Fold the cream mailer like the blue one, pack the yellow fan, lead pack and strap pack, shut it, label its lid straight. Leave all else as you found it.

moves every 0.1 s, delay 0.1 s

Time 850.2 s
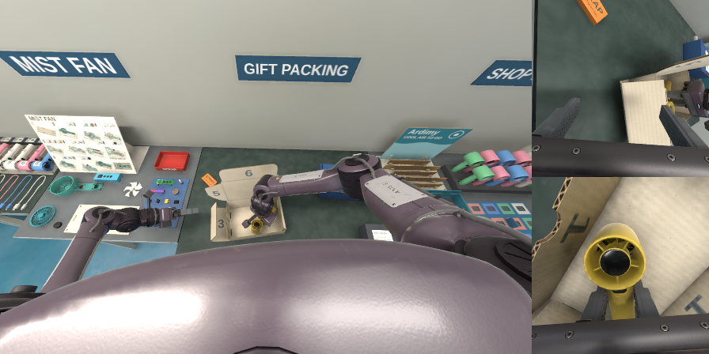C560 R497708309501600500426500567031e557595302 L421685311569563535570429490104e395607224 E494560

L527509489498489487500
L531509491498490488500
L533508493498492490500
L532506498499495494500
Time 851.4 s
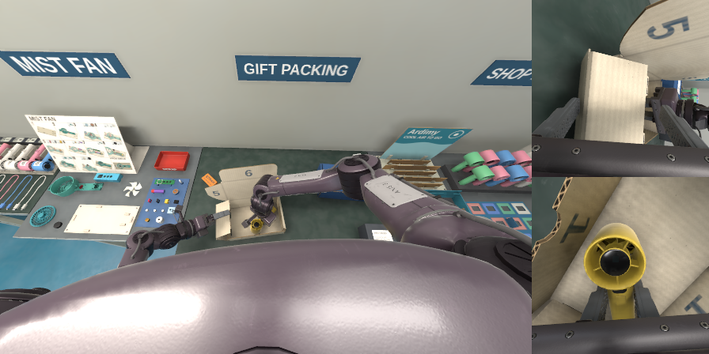C560 R496708309501600500426500567031e557595303 L455686307570554547558419507104e416616208 E494560

L519499502500500506500
L512500501500500504500
L505500500
hold
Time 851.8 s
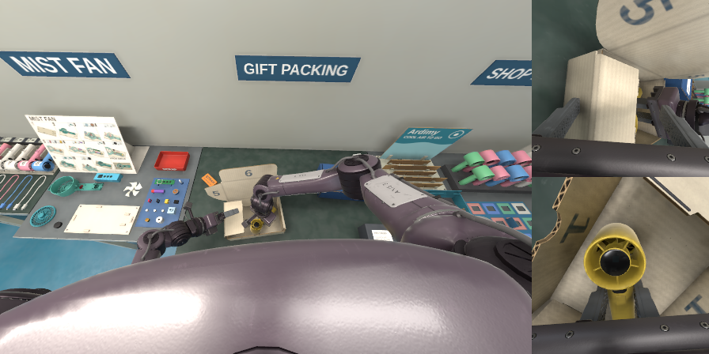C560 R496708309500600500426500567031e557595303 L462685308565560547564424508104e420617206 E494560

hold
L499506499499500506460
L497513499498500512460
L497516499498500515460
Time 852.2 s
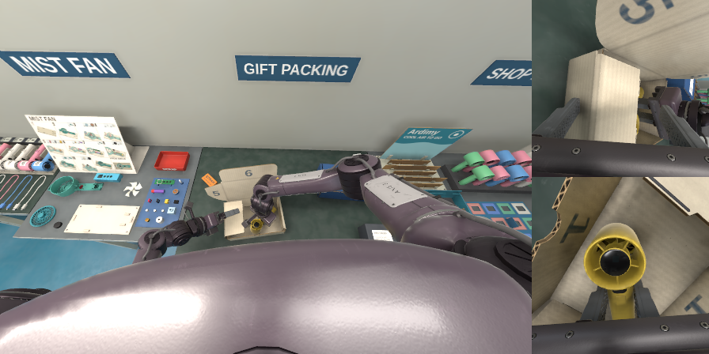C560 R496708309501600500426500567031e557595303 L461687308561565546569428509104e421616206 E494560

L497516499498500517500
L499513499498500517460
L501510500498500517471
L503509500498500517500
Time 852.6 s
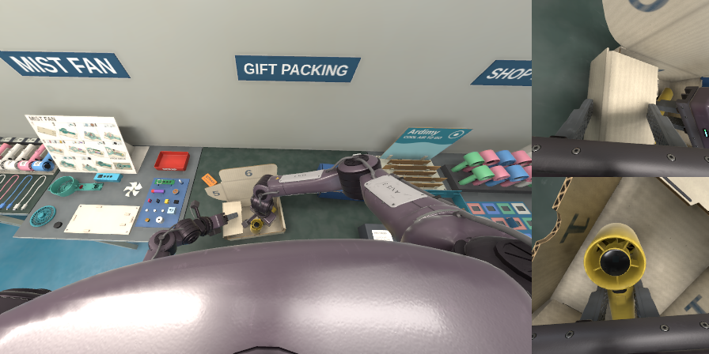C560 R496708309501600500426500567031e557595303 L460693308545577544583445511063e422616205 E494560

L503508500498500517500
L503510500497499517497
L502510500498499517500
L503511500498500516500
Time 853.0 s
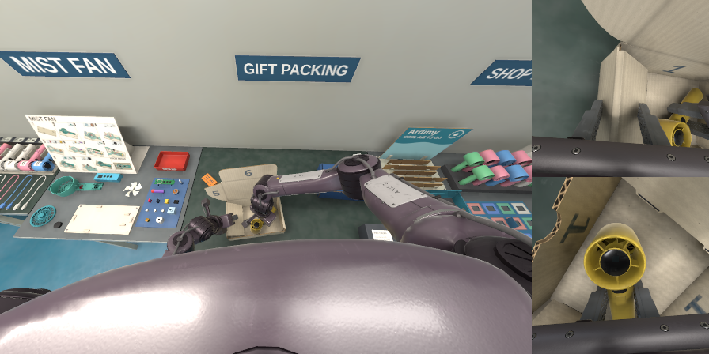C560 R496708309500600500426500567031e557595303 L460697308523588541594469513045e423617205 E494560

L502513499497500516500
L498515499494500515500
L494516498492501514500
L492514499494500512503
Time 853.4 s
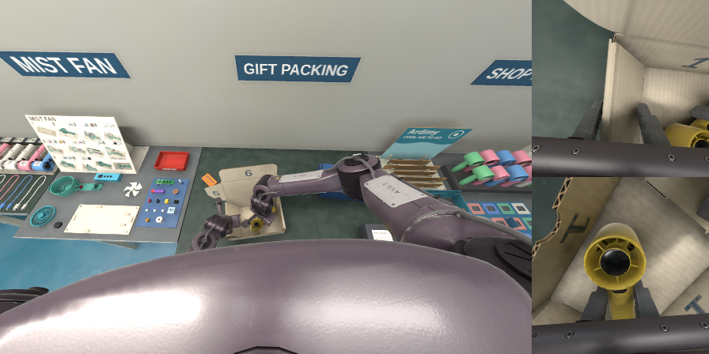C560 R496708309500600500426500567031e557595303 L460702308501593536599494514045e421619213 E494560

L492512498496500510500
L495507499498500506500
hold
L500500499
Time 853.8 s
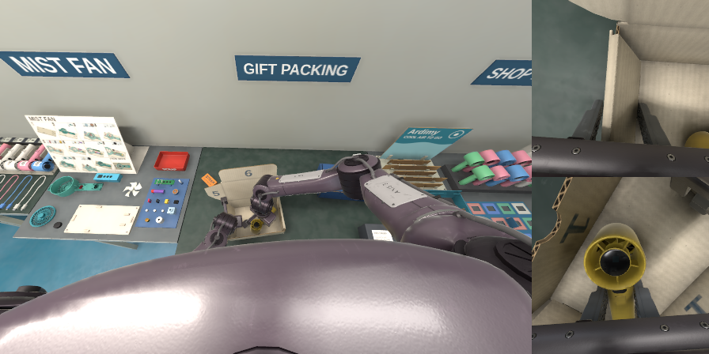C560 R496708309500600500426500567031e557595302 L457707307487595530599509513048e420620221 E494560

hold
hold
R502504498500500500500
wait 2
L499499499500500501460
L498499499500500501460
L498498500500500500460
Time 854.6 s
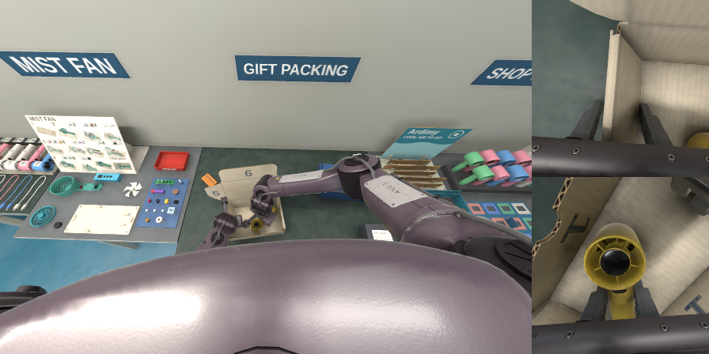C560 R496708309500600500426500567031e557595302 L457707307487594530599510513048e420620221 E494560

L497498500500500498500
L499498500501500496500
L500499500501500495466
L500499500501500495500
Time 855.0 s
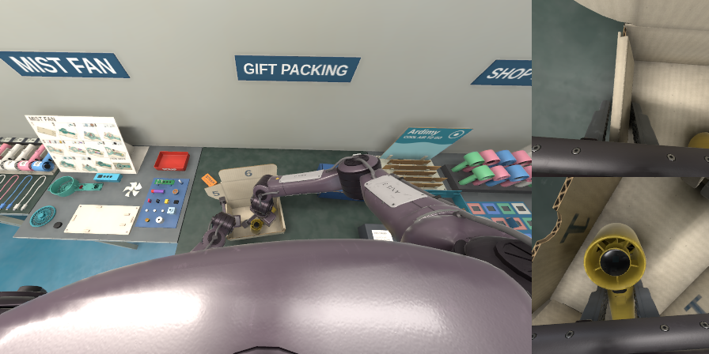C560 R496708309500600500426500567031e557595302 L456707307490595530599507513020e420620219 E494560

L501499500501500496500
hold
hold
hold
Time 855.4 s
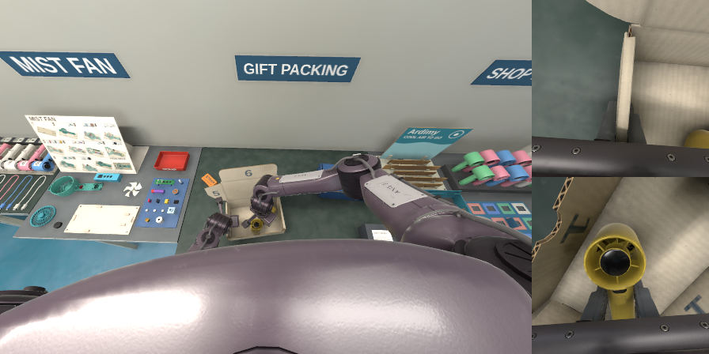C560 R496708309500600501426500567031e556595302 L456707308496595531599500513008e422620215 E494560

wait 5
L499499500
hold
hold
L499499500500500500510
hold
L499501500
L499506500
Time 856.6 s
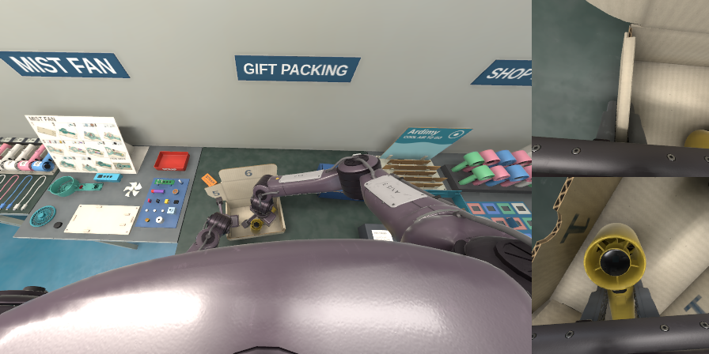C560 R496708309500600501426500567031e557595302 L456707308496595531599500513018e422620216 E494560

L500511499
L500514499500500500491
L500515499
hold
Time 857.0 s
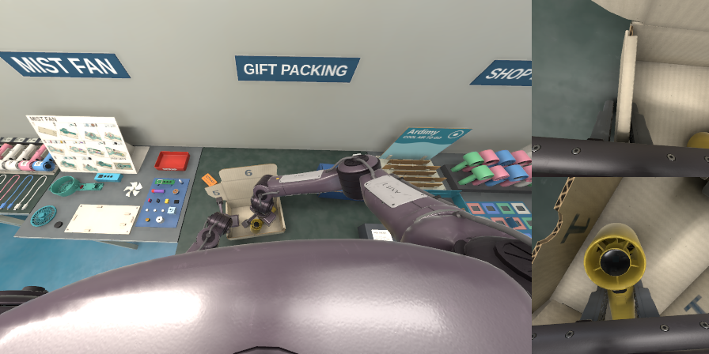C560 R496708310500600501426499567031e556595303 L456709309497595531599499513018e423621217 E494560

L498510499
L499504499
L499501499
hold
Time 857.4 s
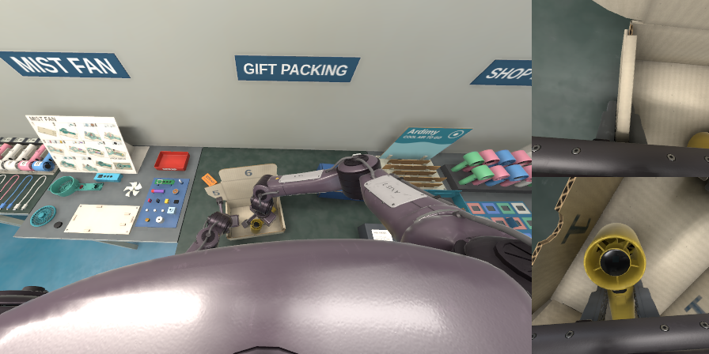C560 R496708309500600500426500567031e556595303 L456708308496595530599500512009e423620217 E494560

hold
L500501499502499501516
hold
hold
hold
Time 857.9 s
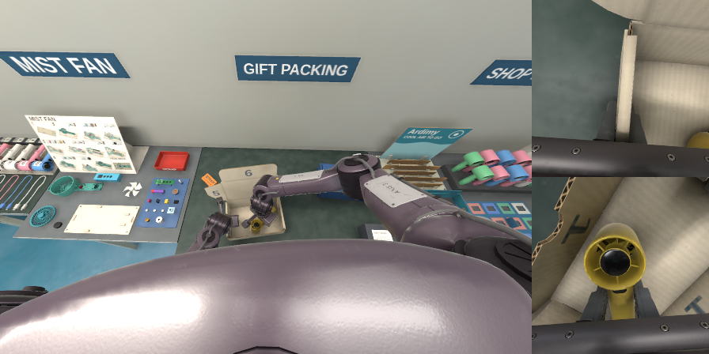C560 R496708309500600500426500567031e557595303 L456708308496595530599500513021e423620216 E494560

L500503499
hold
hold
L500498498500500500515
L500494497
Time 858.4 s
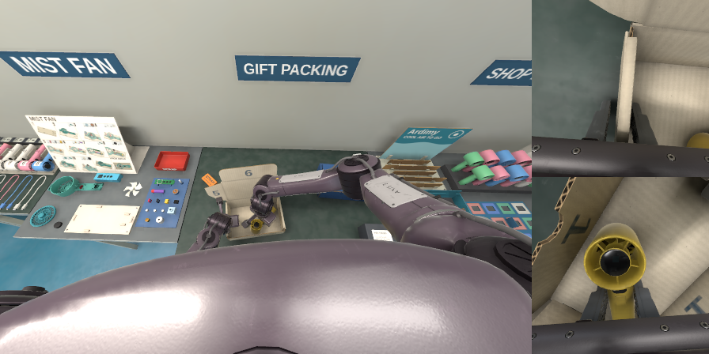C560 R496708309500600500426500567031e556595303 L456708308496595530599500513025e423620216 E494560

L501490497
L501489497
L501493498
hold
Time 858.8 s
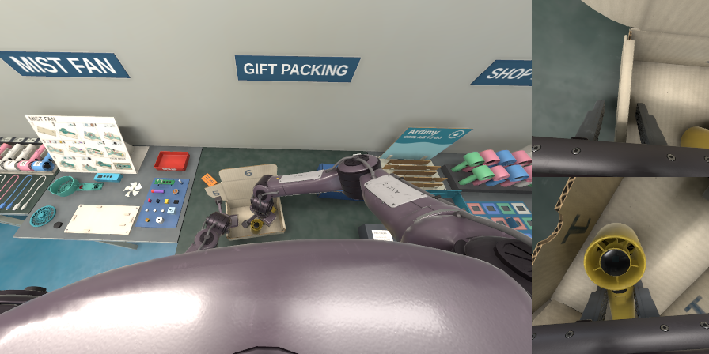C560 R496708309500600500426500567031e557595303 L456704307496595531599500513040e422620214 E494560

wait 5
L501500499
hold
hold
L500500499
hold
L500498499500501500540
L501487496500501500540
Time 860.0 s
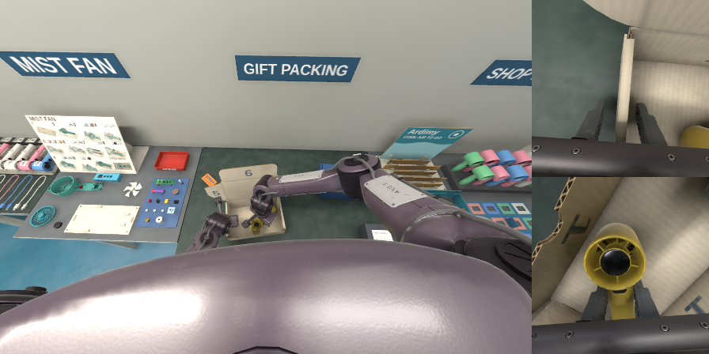C560 R496708309500600500426500567031e557595302 L456704307496595531599500513040e422619214 E494560

L502474492500500500540
L502461489500500500540
L498455487500501500540
L480466489499505501540
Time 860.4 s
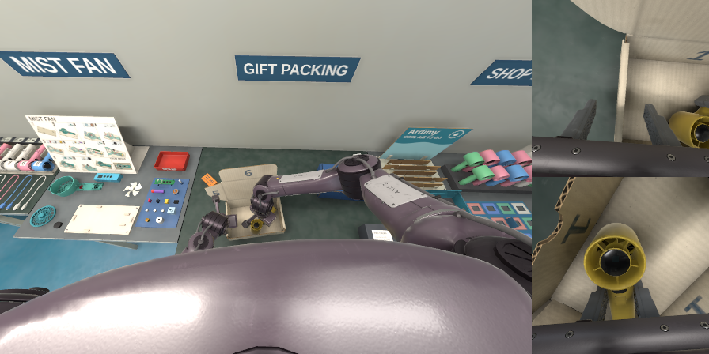C560 R496708309500600500426500567031e557595303 L456688303497595531599500512076e416616208 E494560

L461481493499509501529
L450492495499512501500
R502503499500501500500 L447497495498513501500
R501499497500504500500 L446499496498513501500e536510503
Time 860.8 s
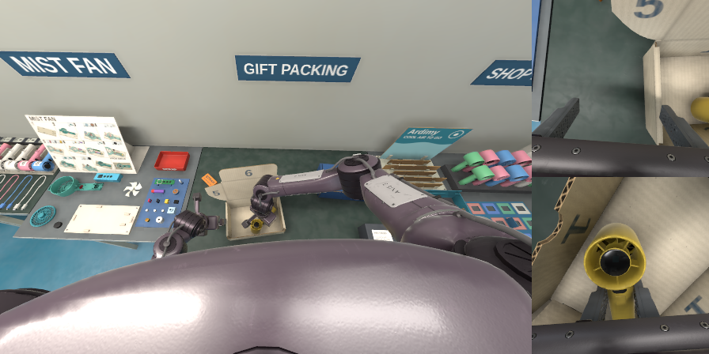C560 R496708309500600500426500567031e557595303 L436683301500596530600501495105e429614197 E494560

R499495496500508500500 L448499501498513501500e524514521
R496495494500513500500 L458498517498515501500e509519543
R494497493500517500500 L470499534498516501500e494519559
R494499492500518500500 L483499546498515501500
